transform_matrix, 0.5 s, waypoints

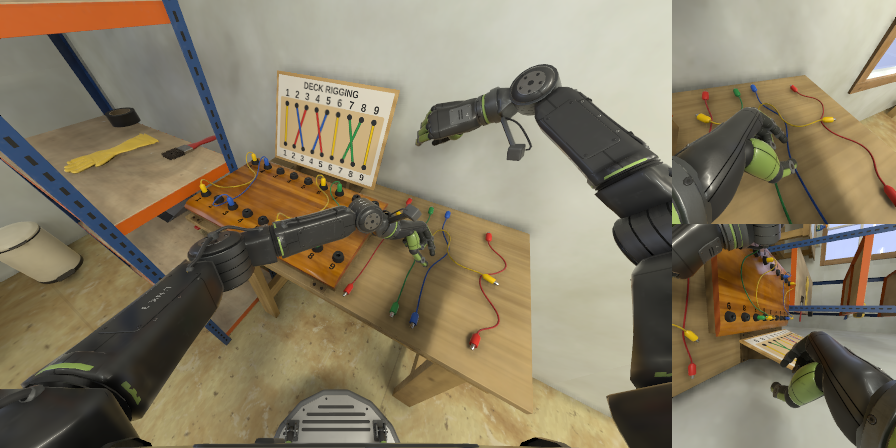R 670 -241 250, 69 6 -72, -9 100 -1, 15, tips 15 26 124, 15 68 126, 6 43 74, -10 40 66, -21 39 60. L 448 -237 48, -45 -51 -73, -76 64 2, 16, tips 15 -25 124, 15 -68 125, 6 -43 74, -10 -40 66, -22 -39 59. Base. Head 0 46. Camera 105 2 525, 69 0 -72, 0 -100 0
right matrix: -0.715 -0.093 0.693 0.670 -0.073 0.996 0.058 -0.241 -0.695 -0.009 -0.719 0.250; gripper: 0.015; thumb: 0.015 0.026 0.124; index: 0.015 0.068 0.126; middle: 0.006 0.043 0.074; ring: -0.010 0.040 0.066; little: -0.021 0.039 0.060
left matrix: -0.462 -0.764 -0.450 0.448 -0.569 0.645 -0.510 -0.237 0.680 0.020 -0.733 0.048; gripper: 0.016; thumb: 0.015 -0.025 0.124; index: 0.015 -0.068 0.125; middle: 0.006 -0.043 0.074; ring: -0.010 -0.040 0.066; little: -0.022 -0.039 0.059
base: 0.000 0.000 0.000
head: 0.000 0.800

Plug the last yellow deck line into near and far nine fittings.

right matrix: -0.714 -0.086 0.695 0.669 -0.066 0.996 0.057 -0.251 -0.697 -0.005 -0.717 0.248; middle: 0.006 0.044 0.073
left matrix: -0.463 -0.765 -0.448 0.447 -0.573 0.644 -0.508 -0.246 0.677 0.021 -0.736 0.046; gripper: 0.015; thumb: 0.015 -0.026 0.124; ring: -0.010 -0.040 0.065
base: -0.006 -0.069 -0.148
head: -0.009 0.796
